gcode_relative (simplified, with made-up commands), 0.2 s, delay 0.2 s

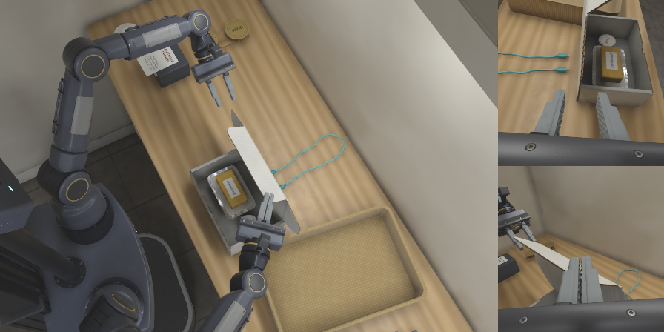R 531 -85 313, 58 81 -13, 81 -59 -7, 1. L 552 257 227, 7 -78 -62, -100 -9 0, 35. Base. Camera 304 -428 1571, 16 33 -93, 92 -38 2

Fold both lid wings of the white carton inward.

T1 G91 G1 X7.7 Y-35.0 Z-8.0 A-6.5 B1.7 C9.6 S35.0
T2 G91 G1 X0.2 Y-0.7 Z0.2
